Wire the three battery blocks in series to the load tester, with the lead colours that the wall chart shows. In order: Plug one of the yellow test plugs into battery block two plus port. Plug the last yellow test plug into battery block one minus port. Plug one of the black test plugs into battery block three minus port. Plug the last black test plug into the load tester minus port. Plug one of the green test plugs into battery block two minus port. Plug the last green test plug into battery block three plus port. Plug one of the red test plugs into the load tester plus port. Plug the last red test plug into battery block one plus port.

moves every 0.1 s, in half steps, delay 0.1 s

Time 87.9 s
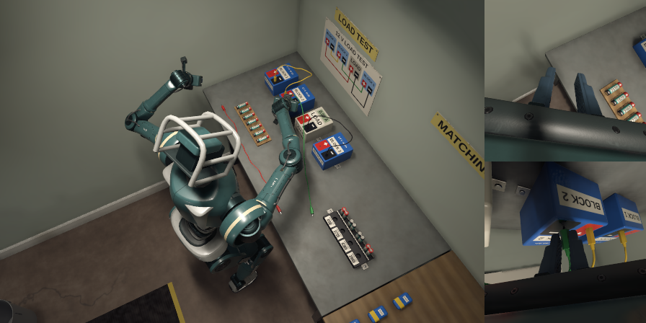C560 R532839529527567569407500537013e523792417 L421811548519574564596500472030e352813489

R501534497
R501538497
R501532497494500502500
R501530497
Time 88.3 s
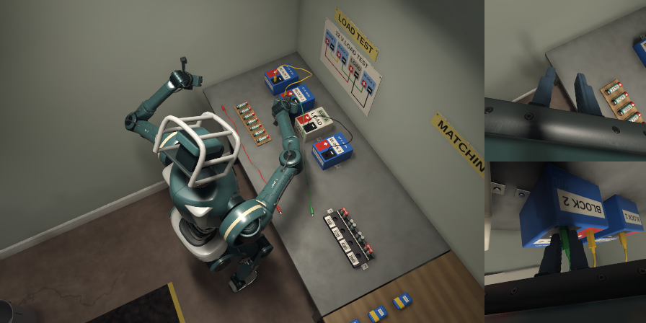C560 R532840529527565571407500536013e524793417 L421811547519574564596500472030e352813489

R501522497
R502514499
R500506500
R500500500
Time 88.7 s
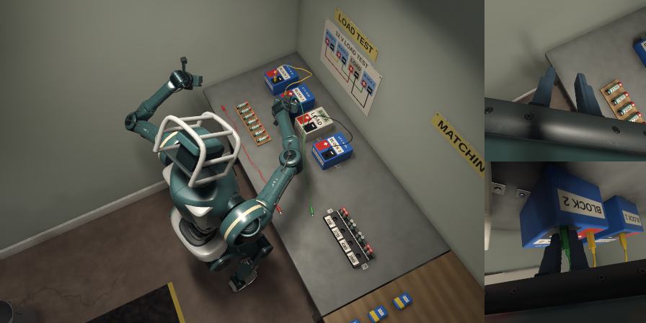C560 R532840529527566570407500536013e524793417 L421812548519574564596500472030e352813489

R500498500
hold
hold
R500498500500500500517
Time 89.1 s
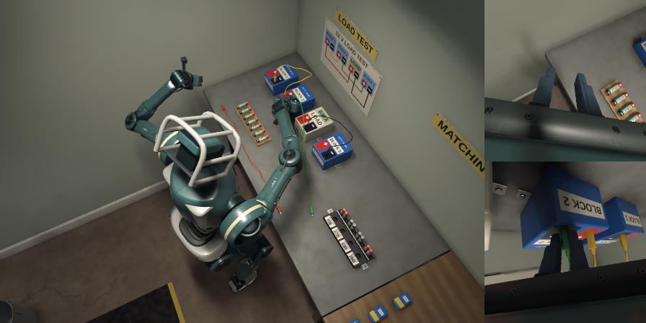C560 R532840529527568568407500536013e523793417 L421812548519574564596500472030e352813489

hold
hold
hold
R500492496
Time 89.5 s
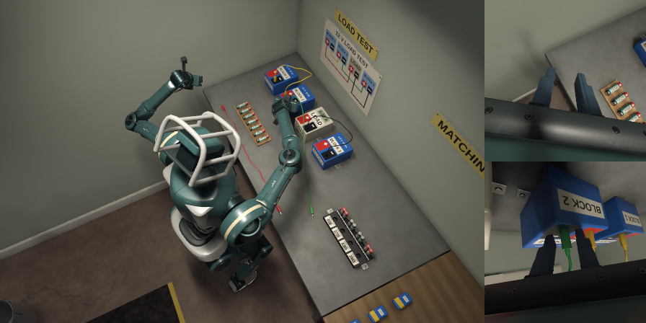C560 R532840529527568569407500536030e523792417 L421811548519574564596500472030e353813489

R496480486
R492462469500504504500
R490446447504510514500
R495436429510524527500
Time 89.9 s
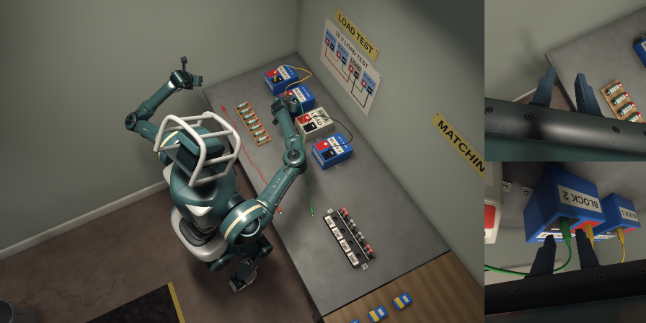C560 R531834524527568568408498538030e527789414 L421812548519574564596500472030e352813489

R503438417514538543500
R509444411518550557500
R514448408520558568500
R516454406520564571500
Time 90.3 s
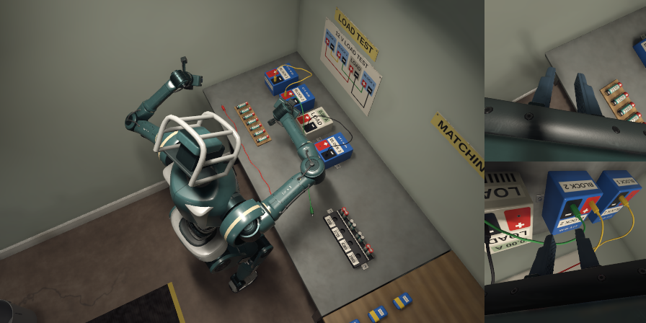C560 R531821506524569569429464560030e541781400 L421812548519574564596500472030e352813489

R515460405518566572500
R512470401516564573500
R512480397516564573500
R511490395516566573500
